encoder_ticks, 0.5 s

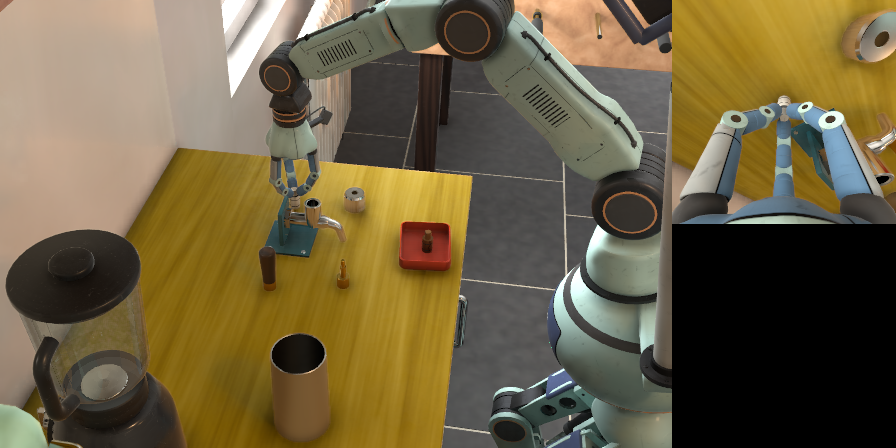R joints 8 33 79 2 60 -128, 554 -82 945, -1 0 -100, -49 87 1, 8, tips 0 -12 147, 10 6 147, -11 6 147. Torso joints 243. Base. Camera 170 1170 1906, 18 -76 -63, -97 -22 -1
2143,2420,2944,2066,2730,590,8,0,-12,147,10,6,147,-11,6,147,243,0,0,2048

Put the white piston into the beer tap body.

2134,2375,2935,2062,2782,492,0,0,2,139,-8,-5,135,4,-2,136,243,0,0,2048
